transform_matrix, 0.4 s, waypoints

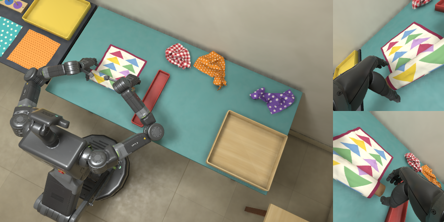R 531 -138 99, -13 0 -99, 99 2 -13, 51, tips 15 14 124, 21 79 126, 4 80 125, -13 80 121, -28 82 109. L 519 116 98, -9 0 -100, -100 0 9, 96, tips 15 11 123, 21 -101 126, 4 -106 125, -12 -107 122, -29 -105 101. Base. Camera 75 -577 1626, 26 11 -96, 42 -91 1
right matrix: -0.018 0.991 -0.134 0.531 1.000 0.018 -0.004 -0.138 -0.001 -0.134 -0.991 0.099; gripper: 0.051; thumb: 0.015 0.014 0.124; index: 0.021 0.079 0.126; middle: 0.004 0.080 0.125; ring: -0.013 0.080 0.121; little: -0.028 0.082 0.109
left matrix: -0.001 -0.996 -0.089 0.519 -1.000 0.001 0.000 0.116 0.000 0.089 -0.996 0.098; gripper: 0.096; thumb: 0.015 0.011 0.123; index: 0.021 -0.101 0.126; middle: 0.004 -0.106 0.125; ring: -0.012 -0.107 0.122; little: -0.029 -0.105 0.101
base: 0.000 0.000 0.000

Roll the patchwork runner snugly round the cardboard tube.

right matrix: -0.017 0.983 -0.181 0.533 1.000 0.018 0.002 -0.119 0.005 -0.181 -0.984 0.095; gripper: 0.062; thumb: 0.015 0.008 0.124; index: 0.021 0.085 0.126; middle: 0.004 0.086 0.125; ring: -0.013 0.087 0.122; little: -0.028 0.088 0.109
left matrix: 0.014 -0.988 -0.154 0.524 -1.000 -0.014 -0.001 0.117 -0.001 0.153 -0.988 0.095; gripper: 0.091; thumb: 0.015 0.006 0.124; middle: 0.004 -0.101 0.125; ring: -0.012 -0.102 0.122; little: -0.028 -0.103 0.103
